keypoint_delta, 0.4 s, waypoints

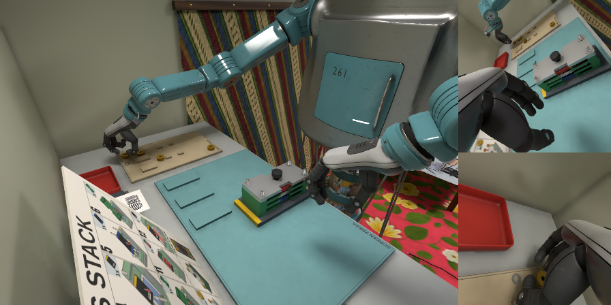R -332 398 644, 1 100 0, -99 1 16, 12, tips 17 28 107, 17 66 108, 7 43 74. L 189 292 317, 0 100 0, 82 0 -58, 33, tips 15 -23 125, 24 -71 126, 7 -71 125. Base. Camera 443, 0 52 86, 100 0 0

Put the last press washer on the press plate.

R502542498498501499498501500t500500500i500499500m500500500 L500500500500500501500500501t500500500i500499500m500500500
